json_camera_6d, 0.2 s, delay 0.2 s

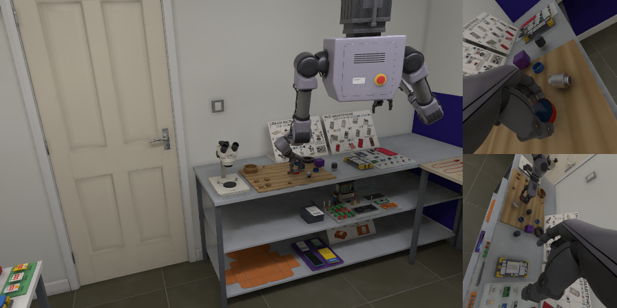R 886 -263 1996, 23 81 53, -97 12 23, 53, tips 15 1 124, 25 94 126, 5 44 74, -11 40 66, -27 38 59. L 401 102 2098, 8 94 34, -80 26 -54, 43, tips 15 -17 125, 23 -73 125, 5 -75 125, -12 -43 56, -28 -40 51. Base. Camera 1639, -5 -94 -33
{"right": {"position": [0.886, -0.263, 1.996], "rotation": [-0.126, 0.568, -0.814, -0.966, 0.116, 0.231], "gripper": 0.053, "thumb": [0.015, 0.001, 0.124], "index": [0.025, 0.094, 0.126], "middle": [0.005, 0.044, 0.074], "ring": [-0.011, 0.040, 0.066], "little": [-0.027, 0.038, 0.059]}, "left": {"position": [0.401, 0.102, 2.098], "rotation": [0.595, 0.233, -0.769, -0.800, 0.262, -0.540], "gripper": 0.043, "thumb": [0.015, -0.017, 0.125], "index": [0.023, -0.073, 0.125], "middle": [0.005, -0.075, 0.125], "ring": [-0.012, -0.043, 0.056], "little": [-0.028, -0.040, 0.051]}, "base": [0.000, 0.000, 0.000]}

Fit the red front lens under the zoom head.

{"right": {"position": [0.814, -0.213, 2.044], "rotation": [-0.488, 0.238, -0.840, -0.873, -0.132, 0.469], "gripper": 0.041, "thumb": [0.015, 0.011, 0.124], "index": [0.024, 0.086, 0.126], "middle": [0.005, 0.043, 0.075], "ring": [-0.011, 0.040, 0.066], "little": [-0.027, 0.038, 0.059]}, "left": {"position": [0.480, 0.028, 2.119], "rotation": [0.456, 0.230, -0.860, -0.825, 0.472, -0.312], "gripper": 0.028, "thumb": [0.016, -0.032, 0.122], "index": [0.022, -0.067, 0.124], "middle": [0.005, -0.067, 0.123], "ring": [-0.012, -0.042, 0.056], "little": [-0.027, -0.039, 0.052]}, "base": [0.000, 0.000, 0.000]}
